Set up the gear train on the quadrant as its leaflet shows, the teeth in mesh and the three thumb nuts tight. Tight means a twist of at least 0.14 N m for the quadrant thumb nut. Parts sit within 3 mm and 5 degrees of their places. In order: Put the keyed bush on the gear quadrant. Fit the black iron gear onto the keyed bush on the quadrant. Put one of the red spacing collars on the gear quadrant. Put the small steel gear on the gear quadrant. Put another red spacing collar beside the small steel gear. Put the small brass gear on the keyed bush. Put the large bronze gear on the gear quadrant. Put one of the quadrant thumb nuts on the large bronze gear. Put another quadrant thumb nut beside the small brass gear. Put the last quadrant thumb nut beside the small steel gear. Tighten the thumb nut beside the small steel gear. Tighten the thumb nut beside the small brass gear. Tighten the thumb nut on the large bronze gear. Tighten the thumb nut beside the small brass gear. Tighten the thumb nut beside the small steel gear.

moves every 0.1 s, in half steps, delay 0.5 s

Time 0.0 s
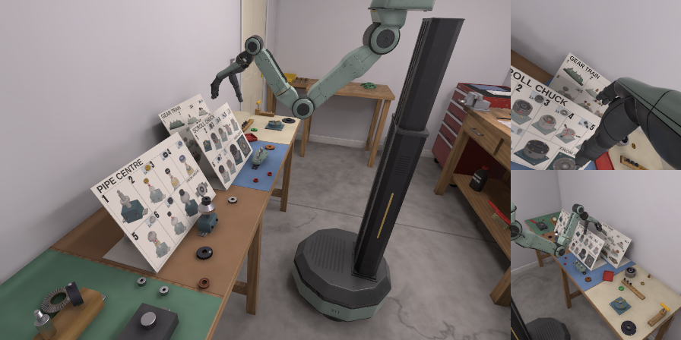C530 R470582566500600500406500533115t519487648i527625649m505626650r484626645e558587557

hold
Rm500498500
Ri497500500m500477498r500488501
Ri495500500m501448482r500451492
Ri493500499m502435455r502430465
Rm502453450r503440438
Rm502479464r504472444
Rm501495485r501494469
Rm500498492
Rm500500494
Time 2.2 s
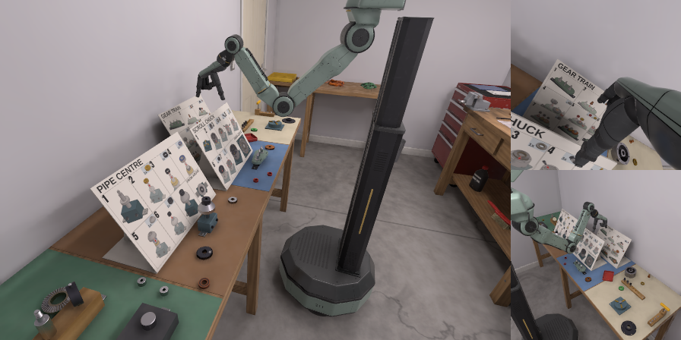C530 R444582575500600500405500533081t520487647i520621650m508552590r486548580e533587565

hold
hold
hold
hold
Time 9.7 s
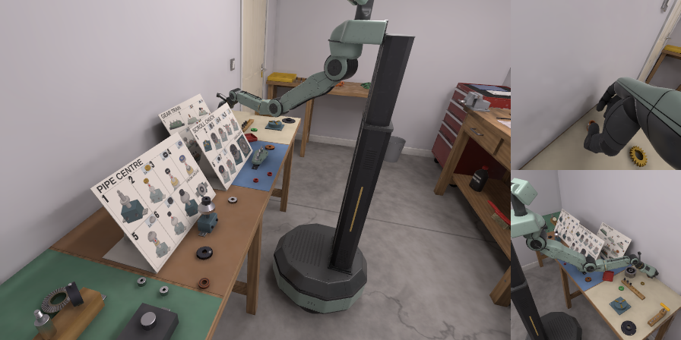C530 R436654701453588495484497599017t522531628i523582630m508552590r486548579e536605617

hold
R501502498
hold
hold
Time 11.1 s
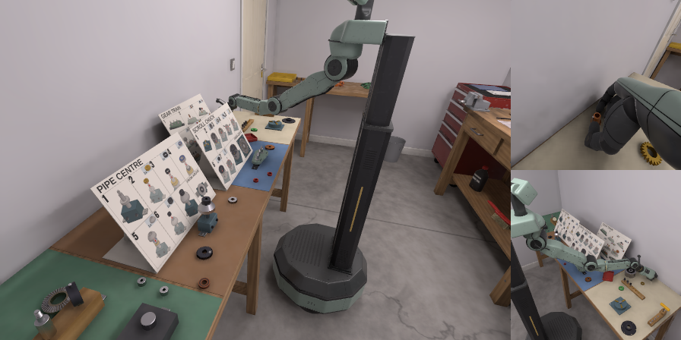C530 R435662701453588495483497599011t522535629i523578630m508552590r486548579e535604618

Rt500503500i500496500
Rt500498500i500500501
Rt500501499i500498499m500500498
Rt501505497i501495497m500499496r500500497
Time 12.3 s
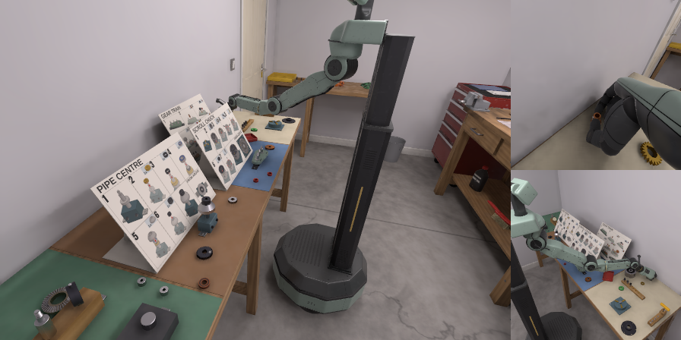C530 R435662701453588495483497599003t522539627i524570630m508552585r486548576e535604618

R506466492m500501497r500501497
R514450483502498501500
R521442474500494503500
R528446463498490506500m500501499r500502499
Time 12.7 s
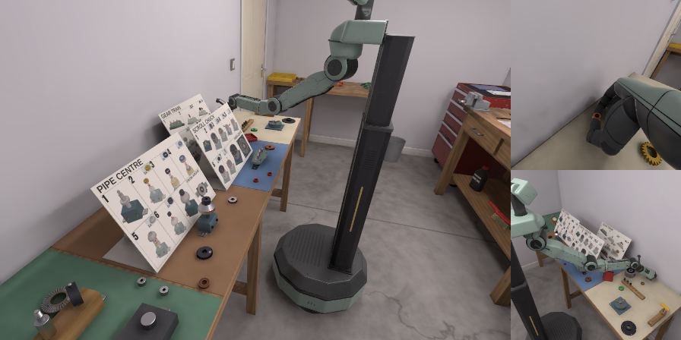C530 R435661701453588495483497599002t522540628i524570631m508552580r486549572e535604618

R531452458498488506500
R538456451496486507500
R544458440498482509500
R550462430498478509500
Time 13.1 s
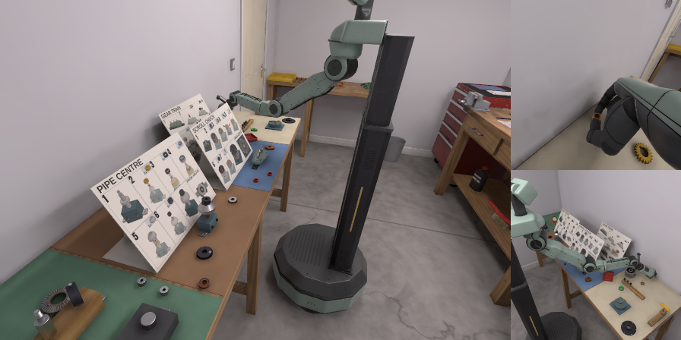C530 R438653698452588495482496598003t522540628i524570631m508553576r486550568e539610614

R556464419496474507500
R559468412495472506500
R560472407496470505500
R561474403496468502500
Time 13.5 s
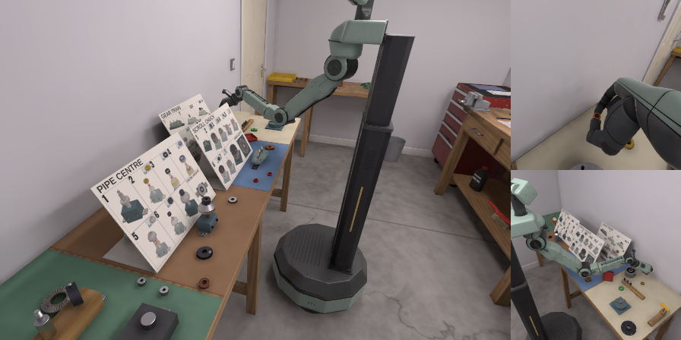C530 R445642688448585489474496596003t522540628i524570631m508554576r486552568e549621608

R560476402497468500500
R558480400497466500500
R558484397497464497500
R558486397501466496500
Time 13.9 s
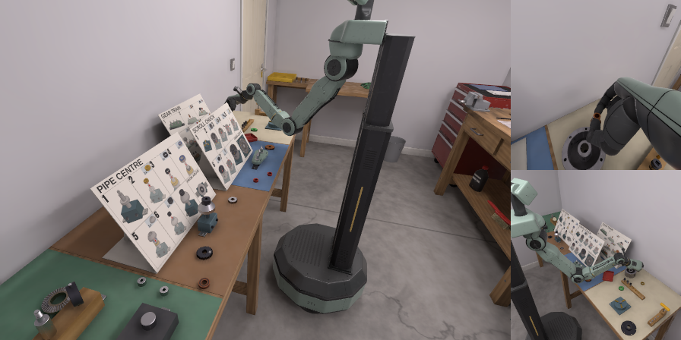C530 R458634669447582479457495590003t522540628i524570631m508554576r486552568e560631600

R555488398501466496500
R553490396501464496500
R552492395501462496500
R550494394501462496500
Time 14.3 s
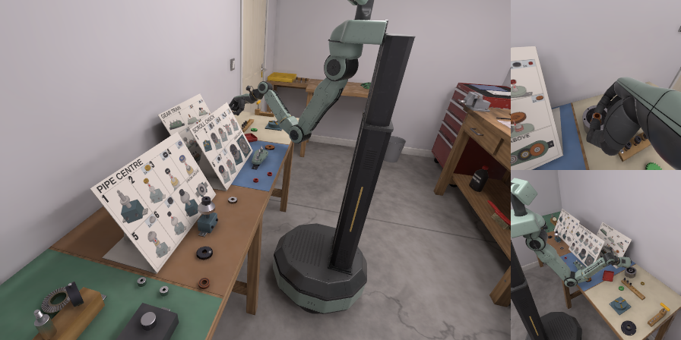C530 R471629647452581467437495578003t522540628i524570631m508554576r486552568e569637593

R550498394501462496500
R549500393501462496500
R544502392503460497500
R543506390503460497500
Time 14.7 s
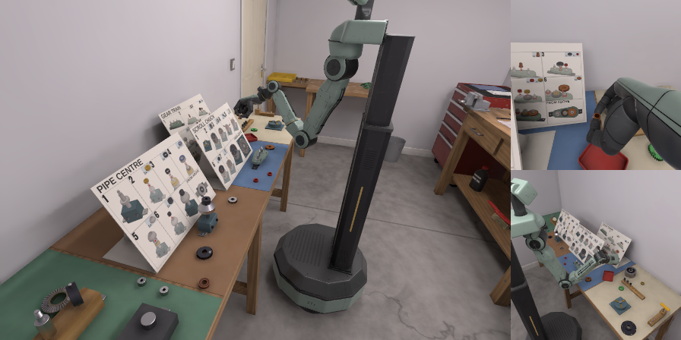C530 R484627624464584459420495560003t522540628i524570631m508554576r486552568e576641585

R542510392503460497500
R539516392504460498500
R535524394503460500500
R528532402501462498500
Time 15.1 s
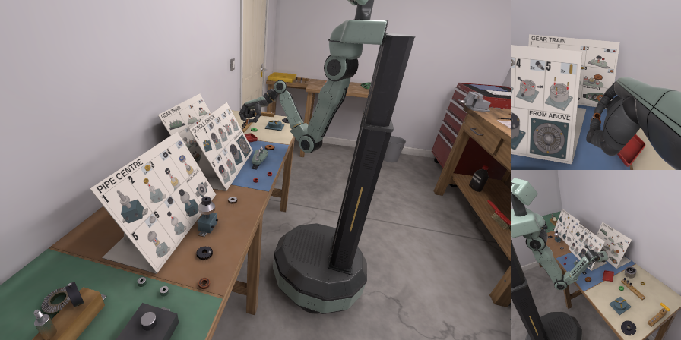C530 R495627603476585454408496539003t522540628i524570631m508554576r486552568e580643579

R521542424501470498500
R512544450500480500500
R505538475497490500500
R501528493
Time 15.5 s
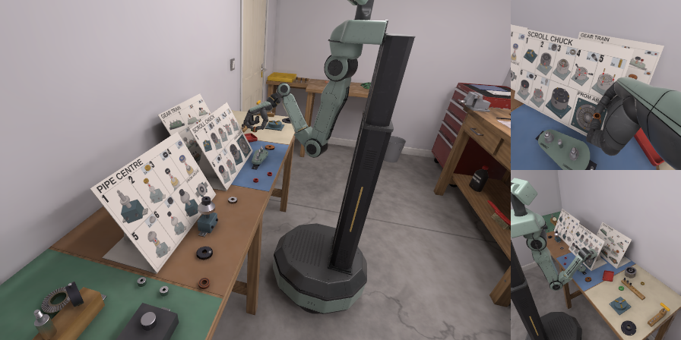C530 R506630576493588453400496507003t522540628i524570631m508554576r486552568e589645569

R500514500
R500506500500500500500
hold
hold
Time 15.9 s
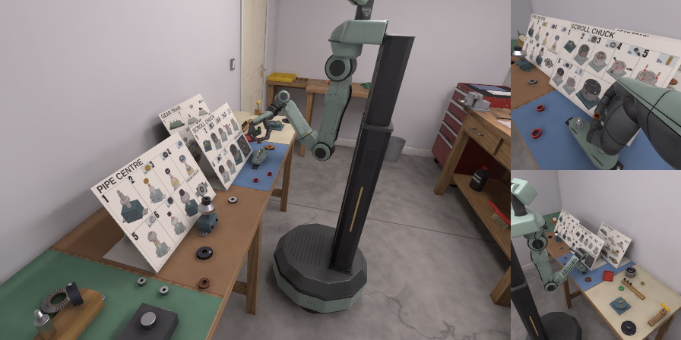C530 R510639561503589454401497487003t522540628i524570631m508554576r486552568e596645563

hold
hold
hold
R502502501
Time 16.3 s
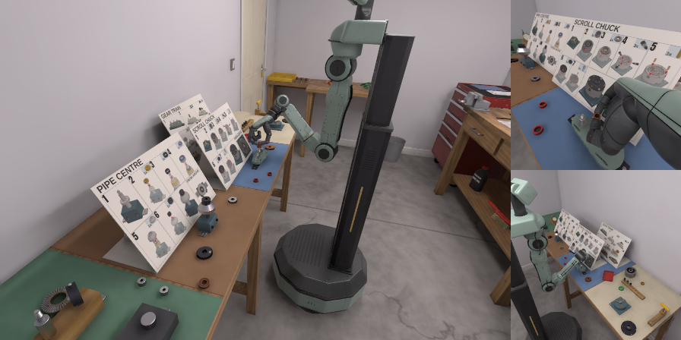C530 R510642561503588453401497487003t522540628i524570631m508554576r486552568e598645563

R503504503
R503506503
R502508501500498500500
R500506500
R500506500
R500506500
R500506500
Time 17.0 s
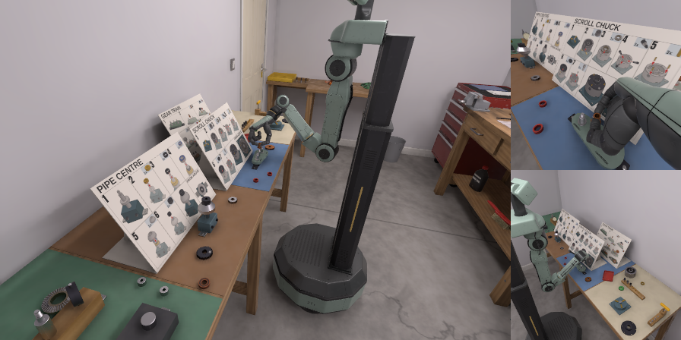C530 R511642561503588453401497487003t522540628i524570631m508554576r486552568e598645562

R500504500
R500504500
R500506500
R500508500
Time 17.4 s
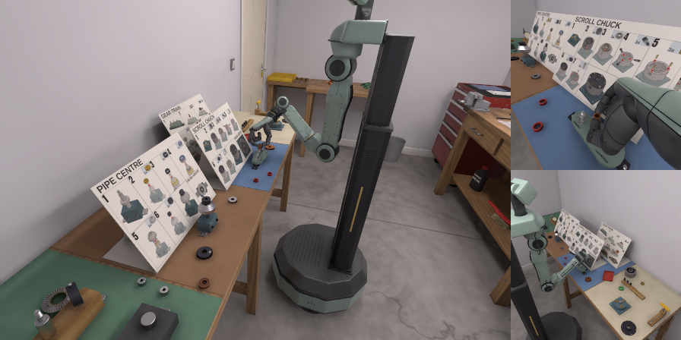C530 R511644561504588453401497486003t522540628i524570631m508554576r486552568e599645562

R500510500
R500510500
R500510500
R500510500
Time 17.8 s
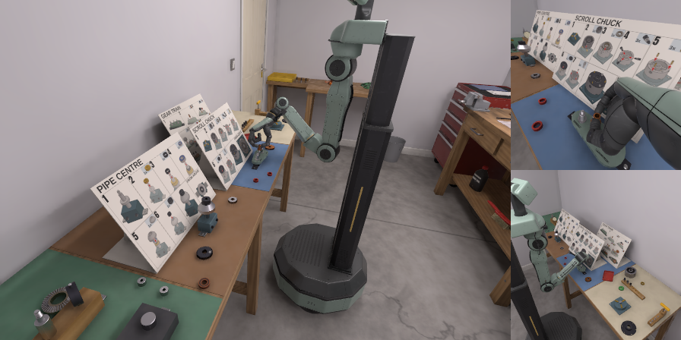C530 R511645561504588453401497486003t522540628i524570631m508554576r486552568e599645561

R500510500
R502510501
R502510501
R500512500
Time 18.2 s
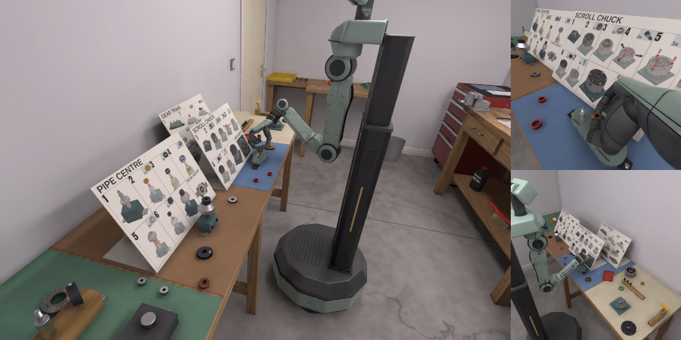C530 R511647561504588453401497486003t522540628i524570631m508554576r486552568e601645561

R500512500
R502510501
R502510501
R500512500
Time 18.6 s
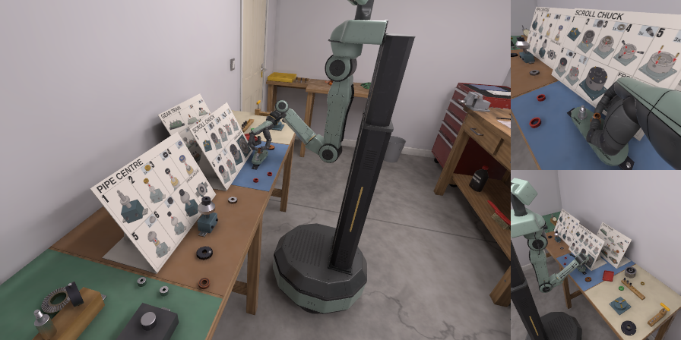C530 R511650561504588453401497486003t522540628i524570631m508554576r486552568e602645560

R500510500
R502506501
hold
R500502500
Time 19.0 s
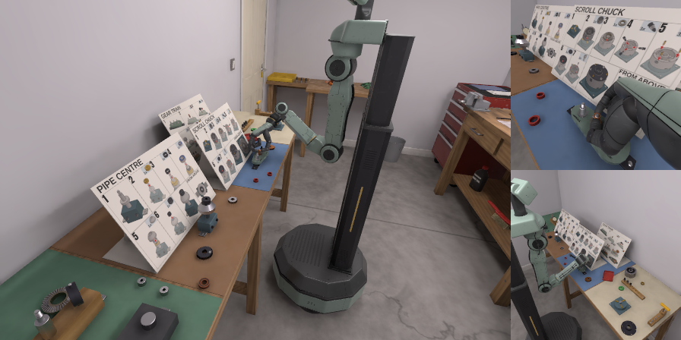C530 R511652561504588453401497486003t522540628i524570631m508554576r486552568e604645559

hold
hold
Rt501507497
Rt501503499i501496498
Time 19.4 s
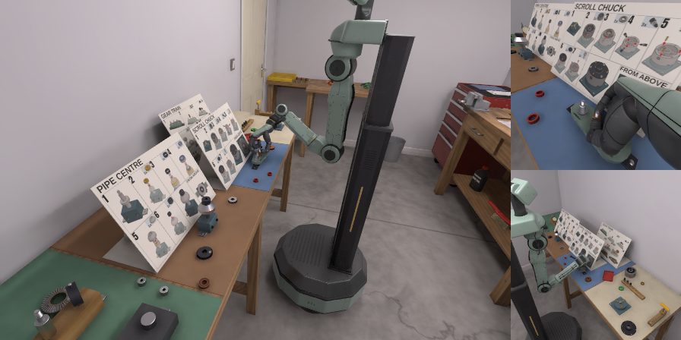C530 R511654561504588453401497486003t522540628i524570631m508554576r486552568e604645559

Rt500499500i500501500
hold
Rt500499500
Rt500499500i500501500
Rt500498500i500502500
Rt500494500i499507500m500499502r500499502
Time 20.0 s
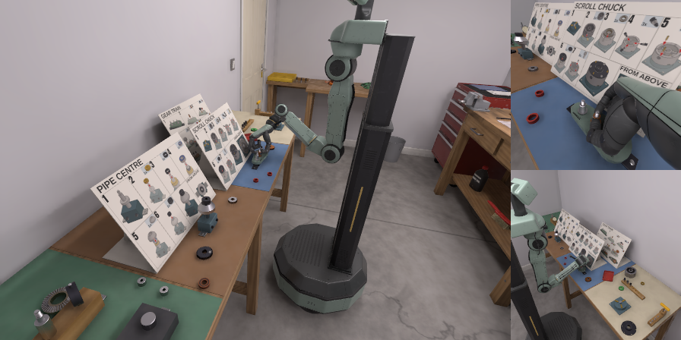C530 R511654561504588453401497486003t522539628i524570631m508554576r486552568e604645559

Rt500491501i498510499m500499507r500498506
Rt500490501i498511499m500498509r500499506
Rt500490501i499511499m500499509r500499507
Rt497490506i498511503m500500507r500499506
Rt496490512i498508508r500498505
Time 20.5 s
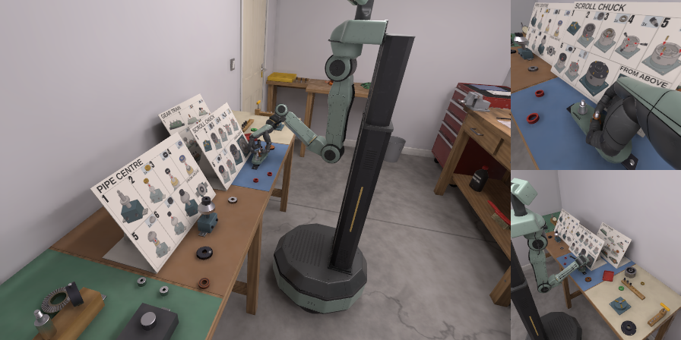C530 R511654561504588453401497486009t522536628i524574631m508553576r486552568e604645559

Rt496493510i498508509
Rt498498503
Rt501497500m500500501r500500501
Rt500496500
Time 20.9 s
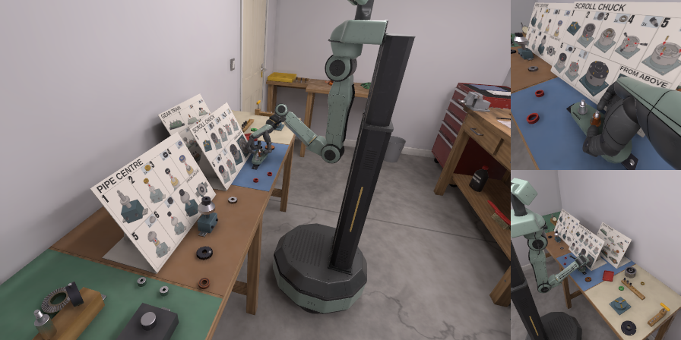C530 R511654561504588453401497486028t522523631i522588631m508552587r486550577e604645559

Rt498496500
Rt498496500
R501502498
Rt501500500
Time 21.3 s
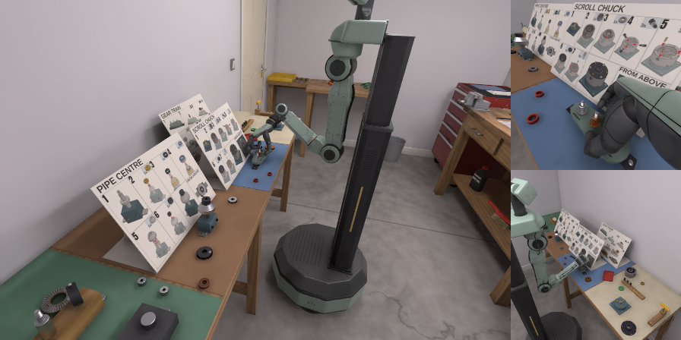C530 R511653562504588453401497486036t520519638i520596640m508552589r486548579e604645559

R500488500
R500472500
R497444495502500501500
R491416482505498504500
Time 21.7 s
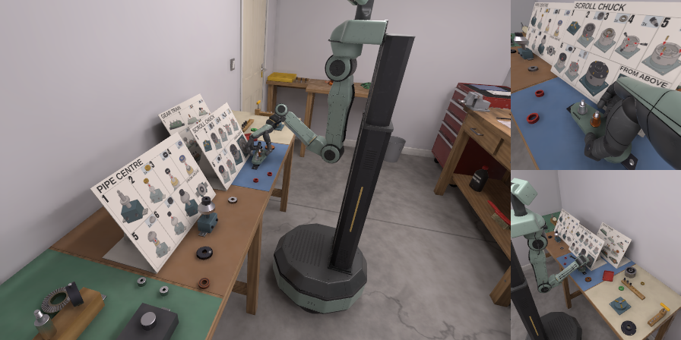C530 R511654561504588453401497486040t519515638i520596640m508552590r486549580e604645559

R481416464511492506500
R468432441515488510500
R463446428517488514500
R462456423517486517500
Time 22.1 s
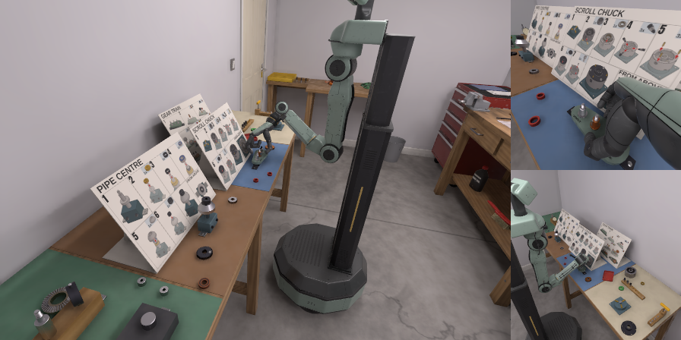C530 R511649561504588453401497486039t519516638i520596640m508552590r486549580e603645559

R462464420516484518500
R460468419515484517500
R459472415513482519500
R458474406514480521500
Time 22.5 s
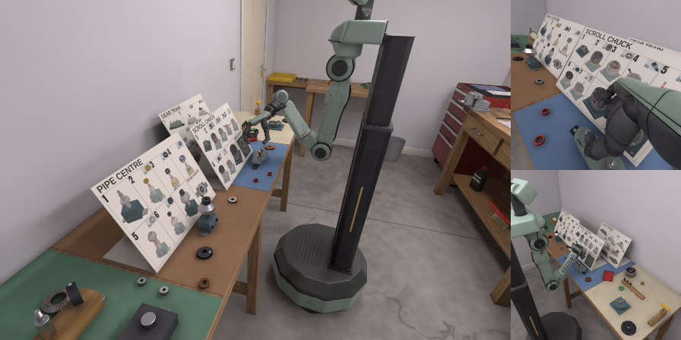C530 R505633552500593462402492479039t519516638i520596640m508552590r486549580e592645565

R455476397515478523500
R453478392512476523500
R455482391511474522500
R456486389509472520500
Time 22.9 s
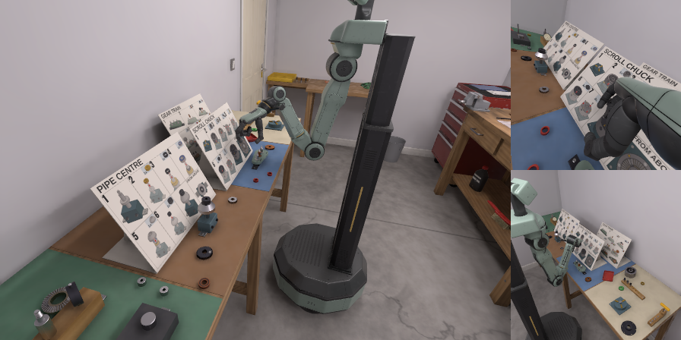C530 R496625534492596475407483466039t519516638i520596640m508552590r486549580e581644564

R454488388506470518500
R456490389504468514500
R457492388503468513500
R460496388502468510500
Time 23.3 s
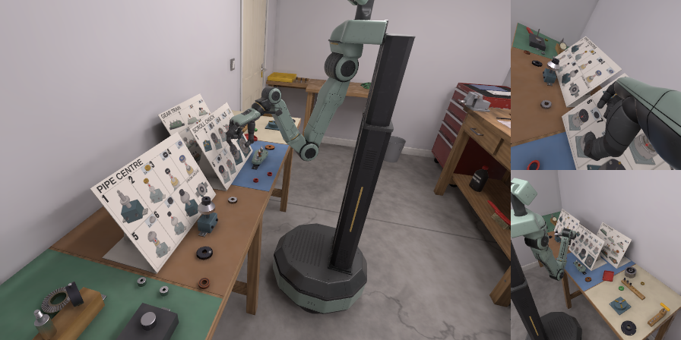C530 R485619509479596484420473446039t519516638i520596640m508552590r486549580e567641554

R463498387502466507500
R466502387502464507500
R469504389502464510500
R472508389502464510500
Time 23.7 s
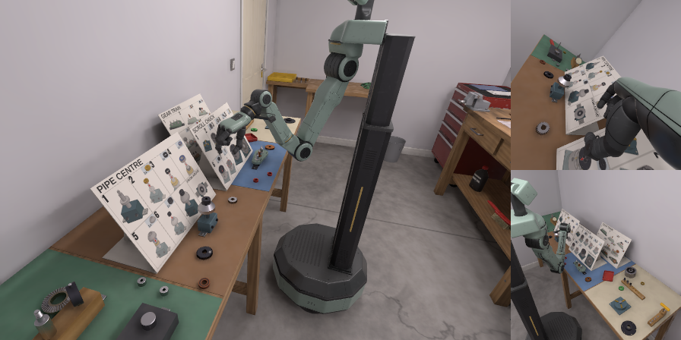C530 R476617487473595483436470430039t519516638i520596640m508552590r486549580e559637546

R476512390505464509500
R479516393507464511500
R485522395510464513500
R491528397513464519500
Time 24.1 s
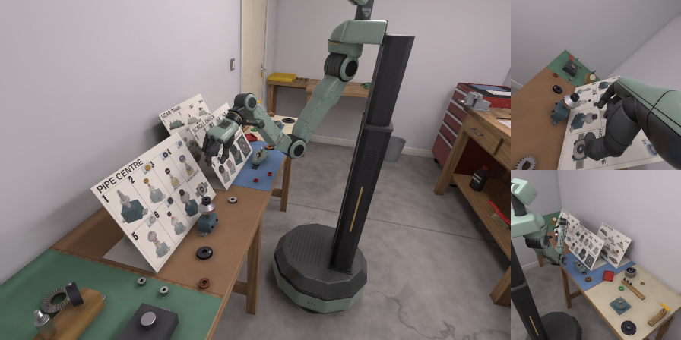C530 R468616458473594479461470413039t519516638i520596640m508552590r486549580e546627532

R497532399515466523500
R505540406515466525500
R511552411517466527500
R513568420516470528500
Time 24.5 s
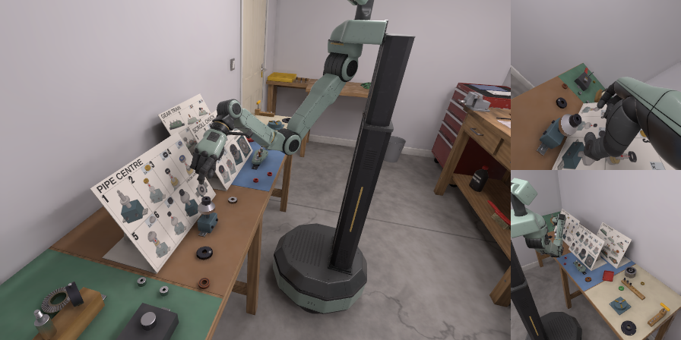C530 R464619433472594478489475404039t519516638i520596640m508552590r486549580e538615520

R519582433511472527500
R518590453508478522500
R512588476504488514500
R506572492501494506500
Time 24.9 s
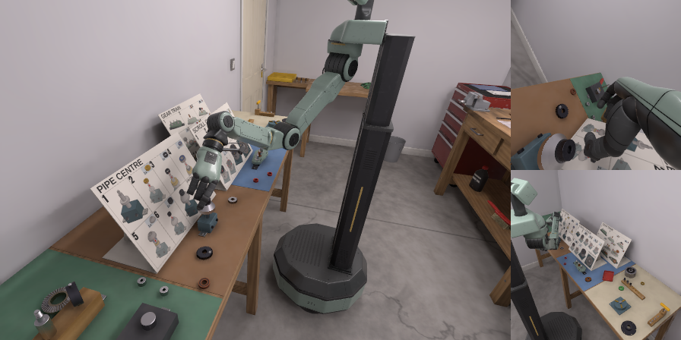C530 R464626414463591481515486402039t519516638i520596640m508552590r486549580e536606510

R502548501
R499528504499500502500
R497516503
hold
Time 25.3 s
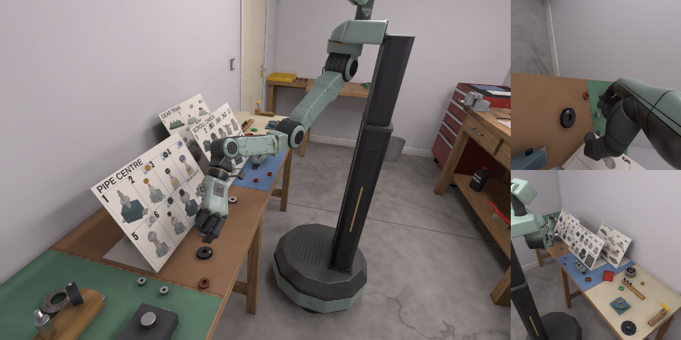C530 R467643400451585482534500406039t519516638i520596640m508552590r486549580e539600501

R499502502
hold
hold
hold
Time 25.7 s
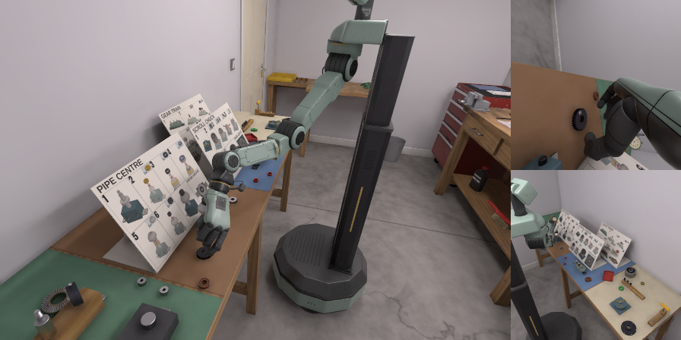C530 R467653400450584481536500407039t519516638i520596640m508552590r486549580e540601501

hold
R502508501
R502516501
R499522502
R499524502
R499522502
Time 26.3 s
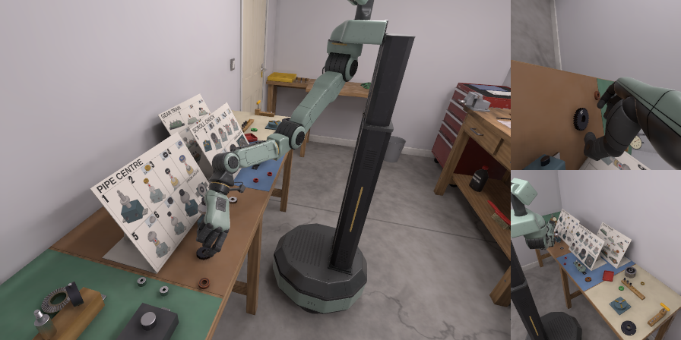C530 R467653400449584481536500407039t519516638i520596640m508552590r486549580e540601501

R502518501
R500510500
R502506501
R500502500
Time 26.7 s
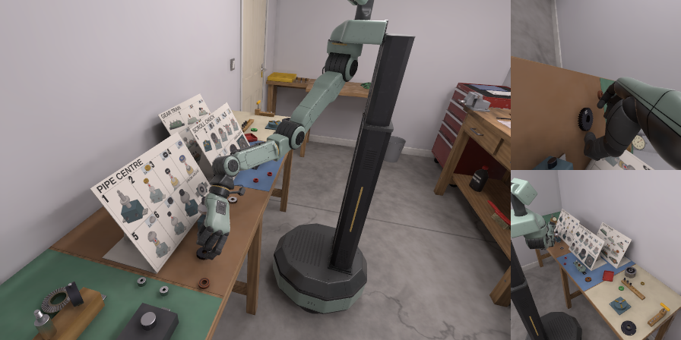C530 R467658400450584481536500407039t519516638i520596640m508552590r486549580e539601501

hold
hold
hold
R502506501t501504494i501496494
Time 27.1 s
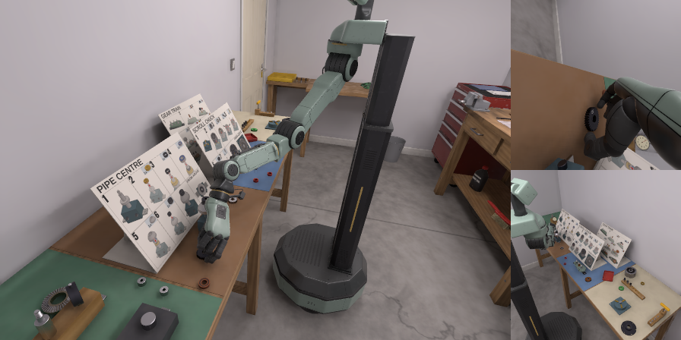C530 R467660400449584481536500407039t519516638i520596640m508552590r486549580e539600501

R502512501t502506492i502494492
R500512500t502505492i501495492
R500506500t502504495i501496496
R500502500t501504498i501495499
hold
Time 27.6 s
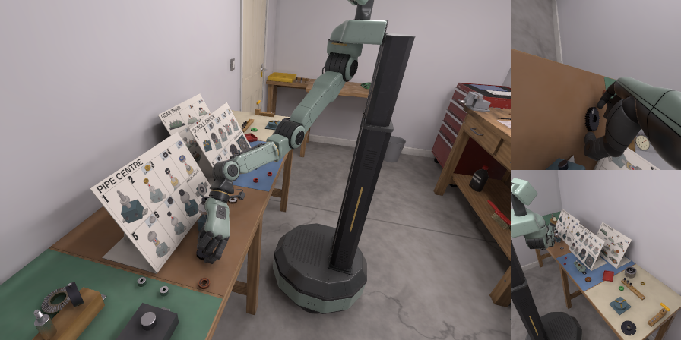C530 R467661400450584481536500407037t520517637i520595638m508552590r486549580e539600501

Rt499500502i500498499
Rt500506501i501493497m500500497r500500497
Rt501512499i502488495m500499496r500500496
Rt501515497i502487495
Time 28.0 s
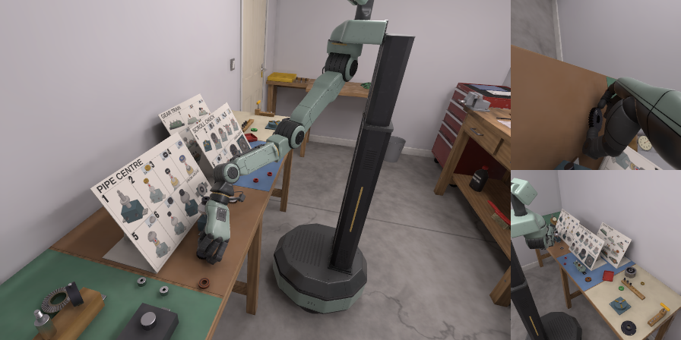C530 R467663400450584481536500407028t522524629i522589631m508552590r486549580e539600501

Rt502515495i502486496m500500496r500500497
R500498500m500500496r500500497
R500496500m500500496r500500497
R500496500t501514495m500500496r500501497
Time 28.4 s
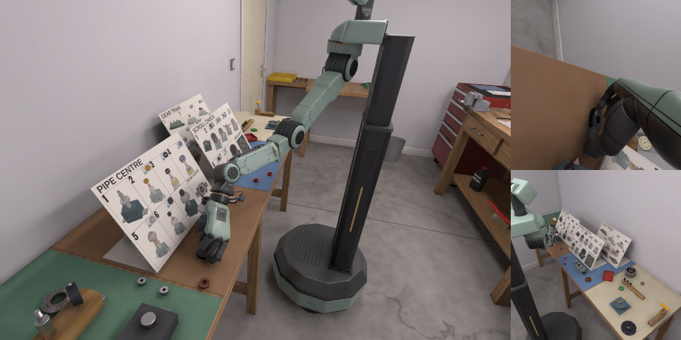C530 R467663400449584481536500407026t521524631i522587630m508552587r486549577e539600501

R500496500m500500496r500501497
hold
Rm500501497r500501497
hold
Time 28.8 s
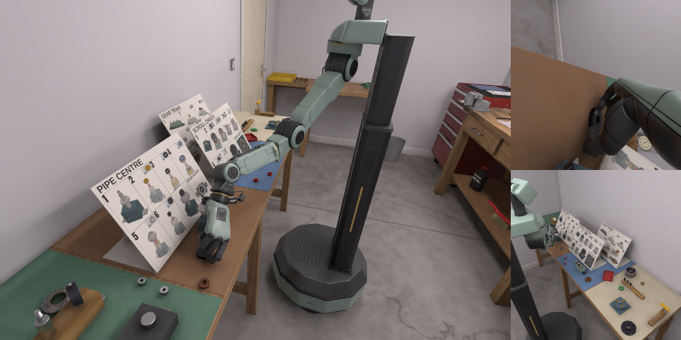C530 R467663400450584481536500407026t522525630i522587631m508552583r486549574e539600501

hold
Rm500502498r500501498
R500496500
hold
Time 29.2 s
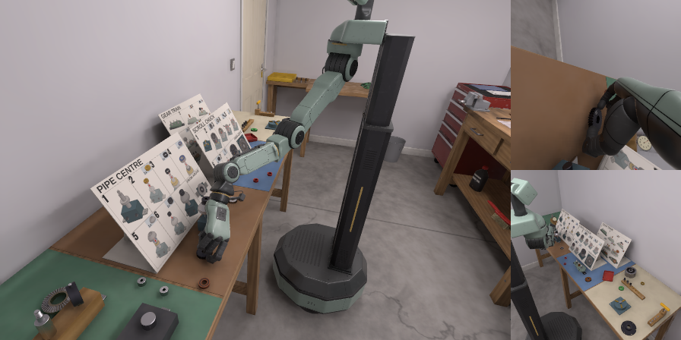C530 R467662400450584481536500407026t522525630i522587631m508553577r486550569e539600501

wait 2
R502496501
R502486501e500486500
R502472501e498468499
R500456500e498456499
R502448501e500456500
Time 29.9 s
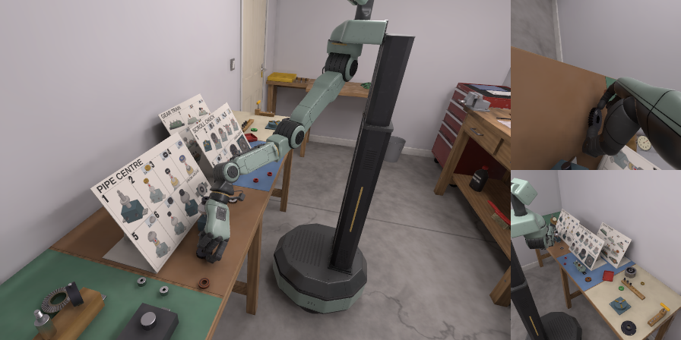C530 R467662400450584481536500407027t522525630i522587631m508554575r486551567e539600501

R500440500e500458500
R502450501e500458500
R502456501e498456499
R502458501e498456499
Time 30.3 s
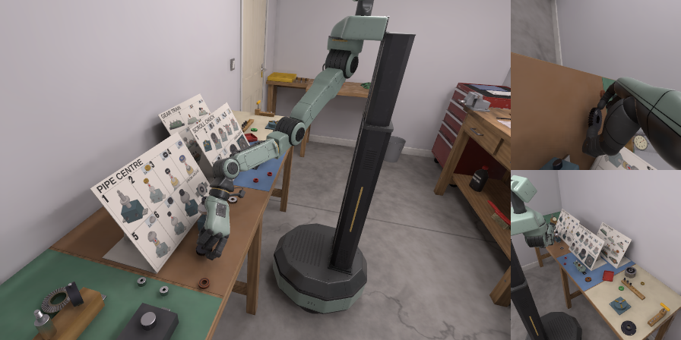C530 R467656400450584481536500407027t522525630i522587631m508554575r486551567e539594501

R500454500e498454499
R500456500e498454499
R500458500e498456499
R502464501e498456499
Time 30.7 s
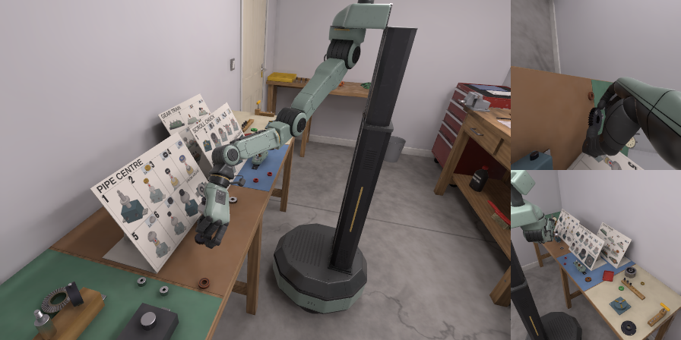C530 R467646400450584481536500407027t522525630i522587631m508554575r486551567e539587501

R500476503e498462499
R499490502e498482499
R500498500
hold
